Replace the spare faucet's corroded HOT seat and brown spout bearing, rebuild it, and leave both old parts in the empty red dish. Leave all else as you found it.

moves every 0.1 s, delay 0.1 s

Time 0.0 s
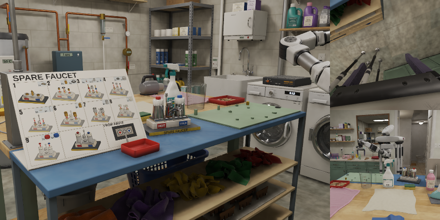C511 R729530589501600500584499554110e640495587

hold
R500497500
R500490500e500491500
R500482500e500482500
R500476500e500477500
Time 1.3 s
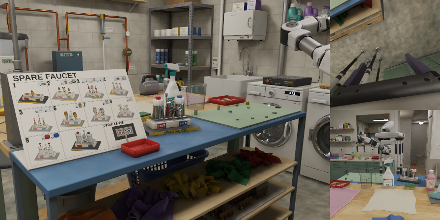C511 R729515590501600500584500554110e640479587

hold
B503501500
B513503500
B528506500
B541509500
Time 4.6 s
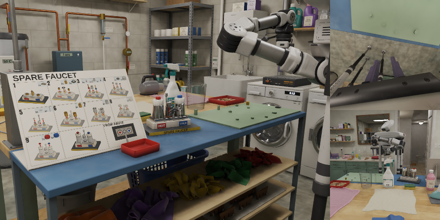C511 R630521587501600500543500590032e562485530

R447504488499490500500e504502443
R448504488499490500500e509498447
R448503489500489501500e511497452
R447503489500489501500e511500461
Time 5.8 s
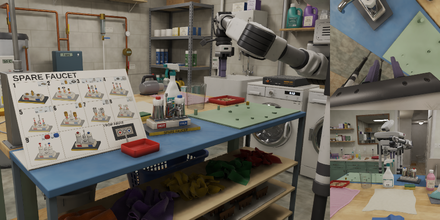C511 R560526571501600500497500600032e570489483

R447503489500490501500
R447504490500490501500
R446504491500490501500
R446503490500489501500
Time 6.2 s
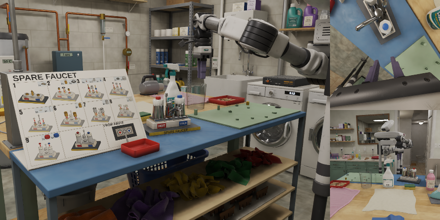C511 R536527565501600500481500598032e571487483

R446503490500489501500
R447504491500490501500
R450506492500491501500
R456507493500492501500
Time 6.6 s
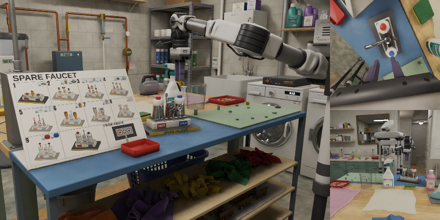C511 R513529560501600500466500594032e567489490

R470507496500494501500
R484507500500497501500
R494505501500499501500
hold
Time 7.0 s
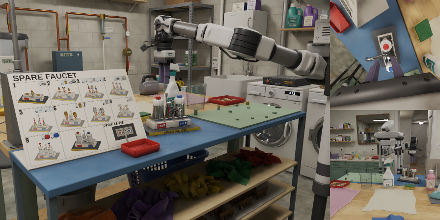C511 R499532557501600500458500591032e564491496

hold
hold
hold
R496506501
R491514500
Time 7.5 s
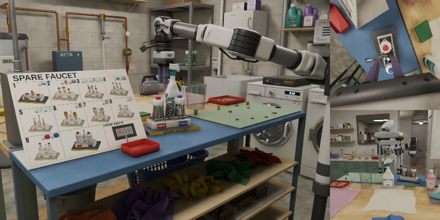C511 R499532557500600500458500591032e564491496

R487526499
R487534499500501500500
R492530499
R497521500
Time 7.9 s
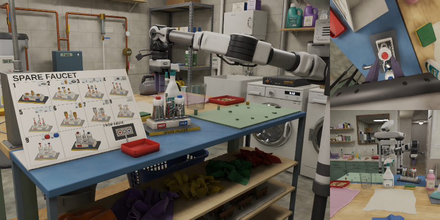C511 R494543557500600500458500591032e562497498

R499510500
R500503500
R500500500
hold
R500500500500500500468
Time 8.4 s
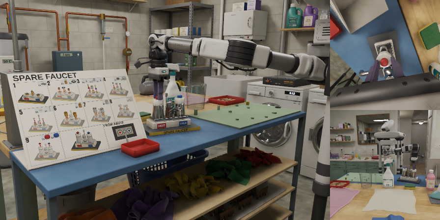C511 R493548557500600500458500591032e562499498

hold
hold
hold
hold
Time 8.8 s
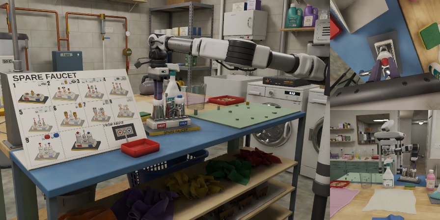C511 R494548557500600500458500591020e562499498

hold
R500499500
R500496500
R500491500
R501481501
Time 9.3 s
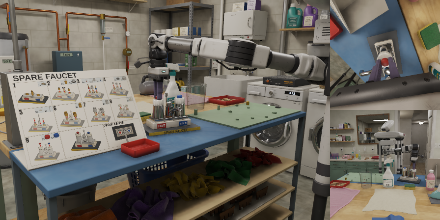C511 R493548557500600500458500591020e562499498

R505477503
R517484512
R529493522
R538501528
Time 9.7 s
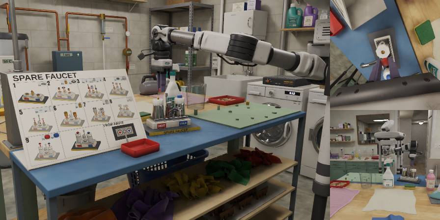C511 R499540561500600500458500591020e563495498

R541505530
R542509531
R542512531
R540518529
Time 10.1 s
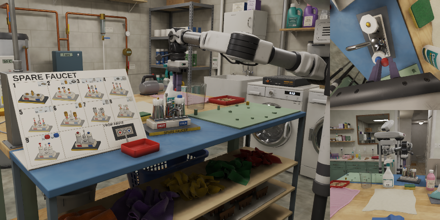C511 R516543574500600500458500591020e563494496

R537524528
R536528527
R536529527
R536529527
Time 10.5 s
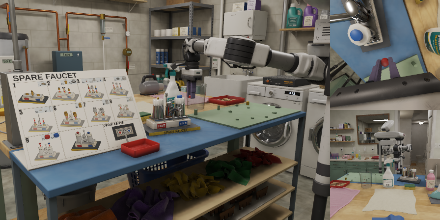C511 R533553586500600500458500591020e562498499

R535529526
R535529526
R535529526
R529530521
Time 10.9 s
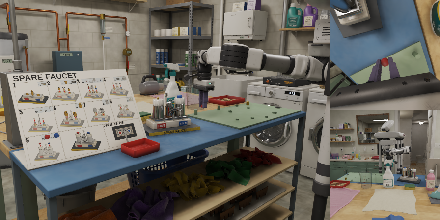C511 R548566598500600500458500591020e559503506

R521531516
R511526509
R504519503
R501511500
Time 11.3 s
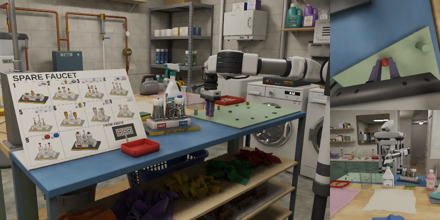C511 R556578604500600500458500591020e558508513

R500506500
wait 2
R500501500
R500502500
R500503500
R500500500
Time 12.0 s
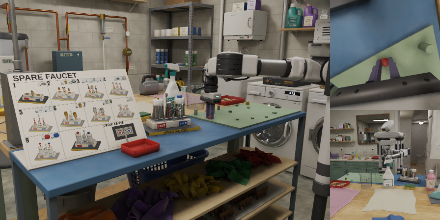C511 R556580603500600500458500591020e557510513

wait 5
R500500500500500500512
hold
hold
hold
hold
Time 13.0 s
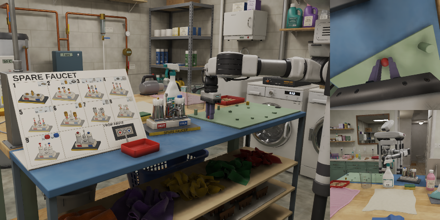C511 R556580603500600500458500591020e558510513

hold
R500498500
R500491499
R499482499500500501526
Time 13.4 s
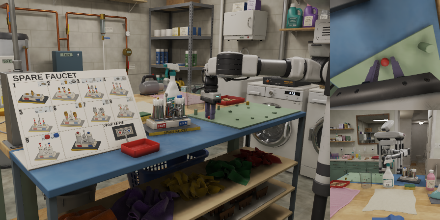C511 R556580604500600500458500591032e558510513

R495470496
R488463491
R477465483
R468470476
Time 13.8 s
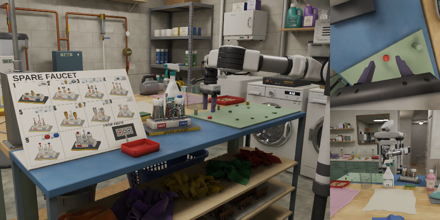C511 R554568602499600500459500591058e558503511

R463473473
R462473472
R462473472
R462473471
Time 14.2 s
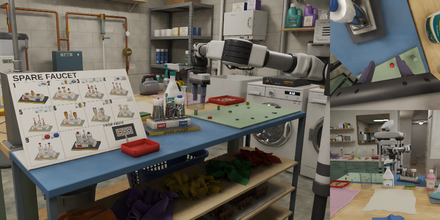C511 R539555590500600500458500591058e561498502

R462474471
R462476472
R460482470
R458488469
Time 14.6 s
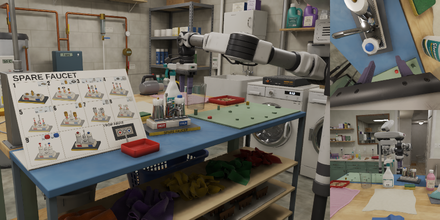C511 R522544578500600500459500591058e563494497

R457492468
R458494469500500500500
R460498471
R466507476
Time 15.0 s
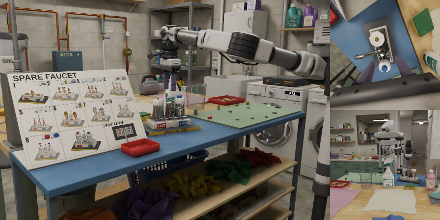C511 R503540564500600500459500591058e563494496

R480524486
R492535494
R498531498
R499520500
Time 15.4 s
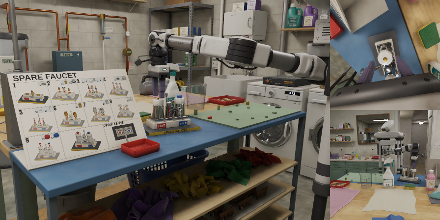C511 R494548556500600500459500591058e562499497

R501509501
hold
R500500500
hold
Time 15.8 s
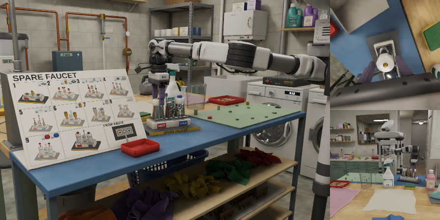C511 R494554556500600500459500591058e562501496

R500500500500499500481
hold
hold
hold
hold
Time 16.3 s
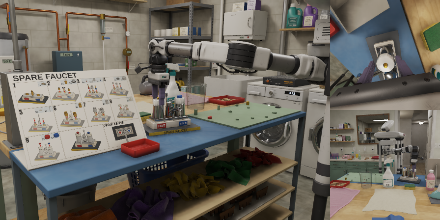C511 R494554556500600500458500591058e562501496

hold
hold
hold
R500498500
R500492500
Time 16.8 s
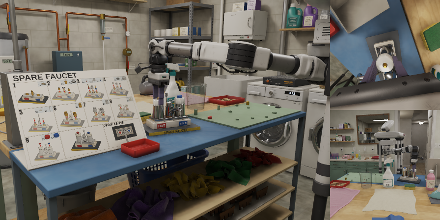C511 R494554556500600500458500591043e562501496

R500482500
R500468501
R504461502
R513468506
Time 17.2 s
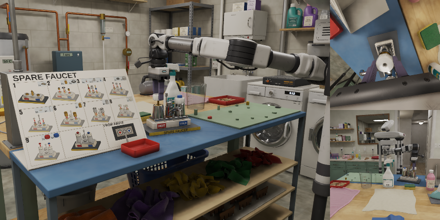C511 R494546556500600500458500591043e562498497

R525482512
R536497518
R543506521
R546510522
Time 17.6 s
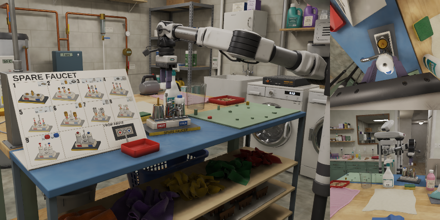C511 R504537562499600500458500591043e564492495

R547511523
R546514522
R544518522
R542522521
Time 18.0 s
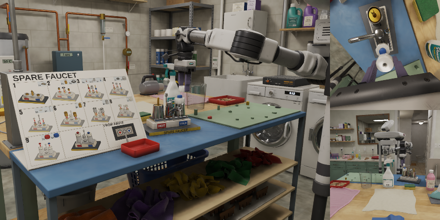C511 R524542571499600500458500591043e566493491

R541526521
R541527520
R541527520
R540527520
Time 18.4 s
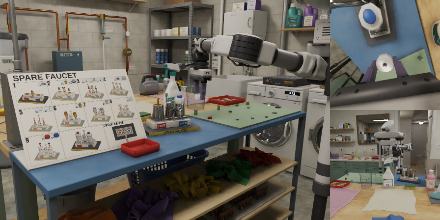C511 R542553580500600500458500591043e564496492

R540527520
R540527520
R538527519
R531529515
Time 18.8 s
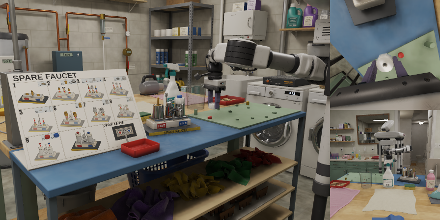C511 R560565589500600500458500591043e561500498

R521529511
R511524505
R503516501
R500509500
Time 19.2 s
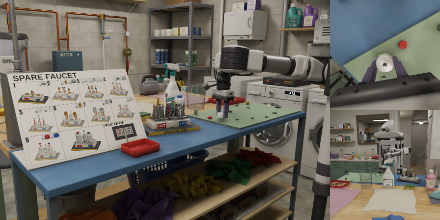C511 R570577594500600500458500591043e559505504

R500505500
hold
hold
R500501500500500500515
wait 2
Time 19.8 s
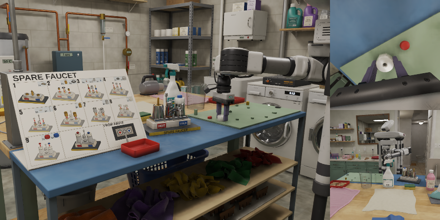C511 R570579594500600500458500591043e559506505

hold
hold
hold
R499498500
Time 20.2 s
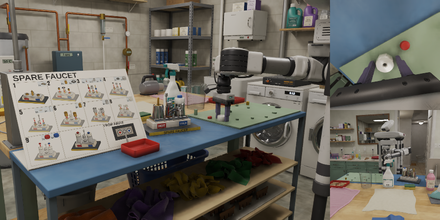C511 R570579594500600500458500591058e559507505

R499492500
R499482500e501494499
R498470499e502489496
R493463496
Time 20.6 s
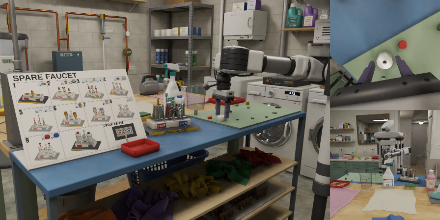C511 R569574594500600500458500591058e559505504

R479467489
R466474483
R459479480
R457481479
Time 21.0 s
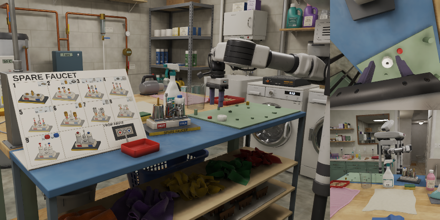C511 R559560589500600501458500591058e562499498

R456482478
R455482478
R455482478
R456482478
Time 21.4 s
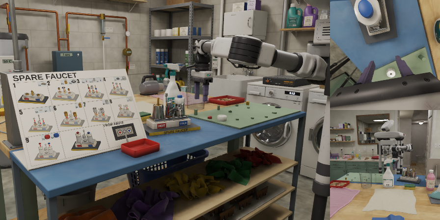C511 R539552579500600501458500591058e564497492

R456482478
R455482478
R455482478
R455483478
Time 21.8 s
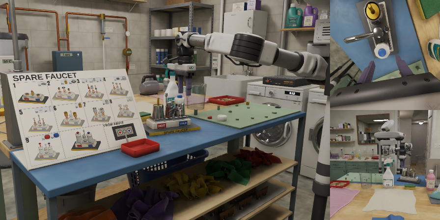C511 R519544569500600501458500591058e565495490

R455487478
R456495479
R462511482
R470528486
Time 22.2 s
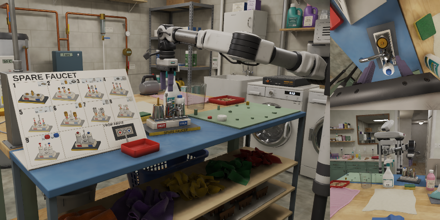C511 R500540560500600501458500591058e564494495

R481539492
R492541497
R498531499
R500519500
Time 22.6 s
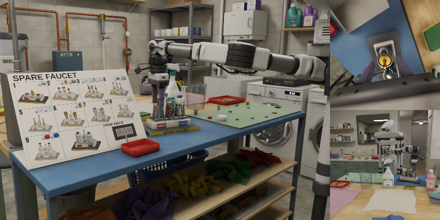C511 R494556556500600500458500591058e562502496

R500508501
hold
hold
R501500500500501500484
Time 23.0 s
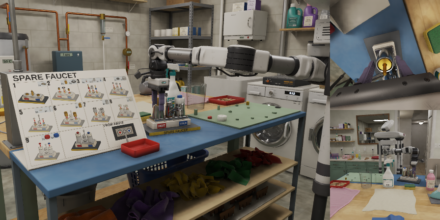C511 R493559557500600500458500591058e562504496

hold
R500500500
hold
hold
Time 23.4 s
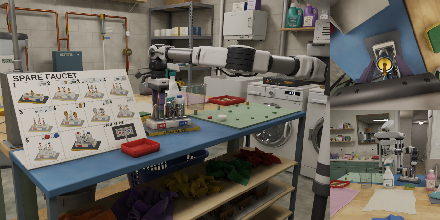C511 R494559556500600500459500591050e562504496

hold
hold
R500495500500499500496
R500487500
R500472500500500500500
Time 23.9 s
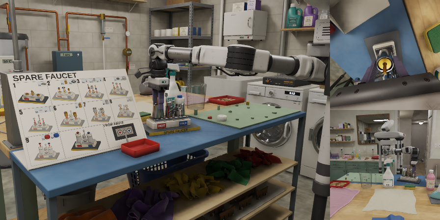C511 R494558556500600500458500591045e562504496

R500458500
R500449500
R501447500
R508456504
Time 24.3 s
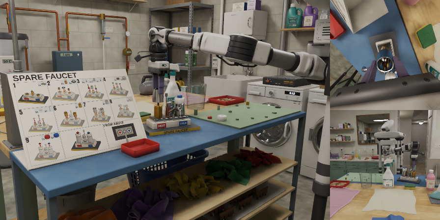C511 R494539557500600500458500591045e562496498

R518471511
R530489519
R539503525
R545511528
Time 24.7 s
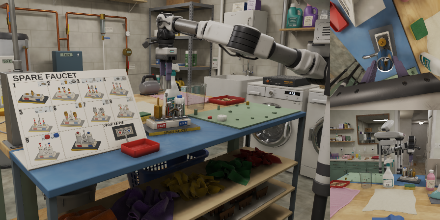C511 R503529563499600500458500591045e564489498

R546513529500500499500
R545515529
R545517529
R545519529
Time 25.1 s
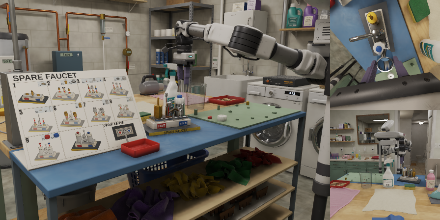C511 R523535575500600500458500591045e565489495

R544520528
R543521527
R543521527
R543521528
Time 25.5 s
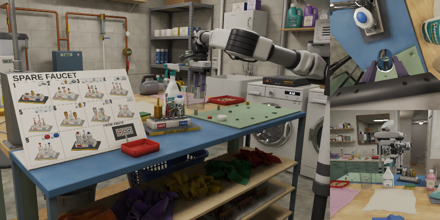C511 R542544588500600500458500591045e563491498

R543521528
R543521527
R543521527
R543521528
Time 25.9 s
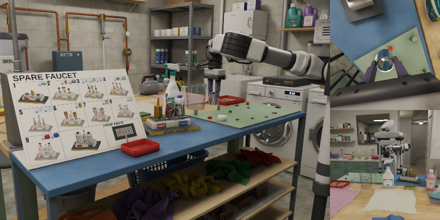C511 R561553600500600500458500591045e561493507

R542521528
R537523524
R531527519
R519525512
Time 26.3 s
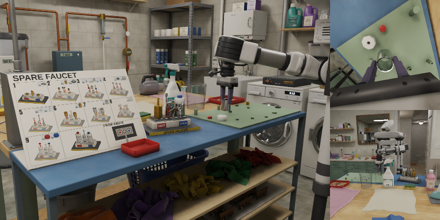C511 R579563611500600500458500591045e559496521

R508520505
R501513501
R500507500
R500504500
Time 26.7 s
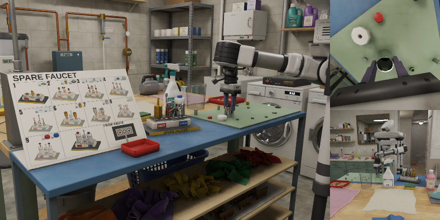C511 R582571613500600500458500591045e558500526

hold
hold
R500500500
hold
hold
hold
R500500500500500500515
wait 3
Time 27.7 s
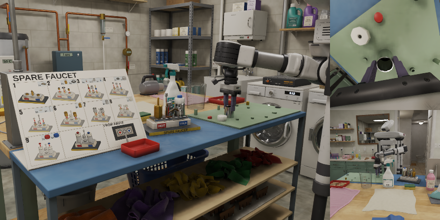C511 R582571613500600500458500591045e558500526

hold
hold
R500499500
R500494500
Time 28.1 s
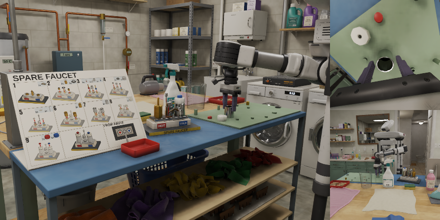C511 R582571613500600500458500591060e558500526

R499485500
R498472498
R494462496500502500486
R480467487500506500500
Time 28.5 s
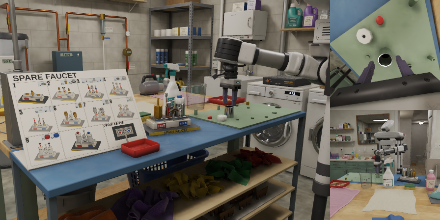C511 R581562613500600500458500591060e559497525

R467478479500509500500
R458485474500510500500
R456487472499511500500
R456487471499512500500
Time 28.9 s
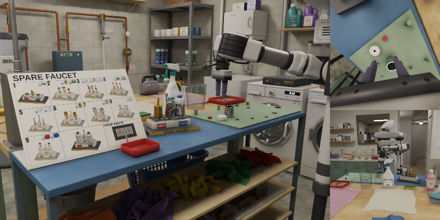C511 R566553603500600500471500596046e560494514

R456487471500512500500
R455488471500511500500
R455488471500511500500
R455488472500512500500
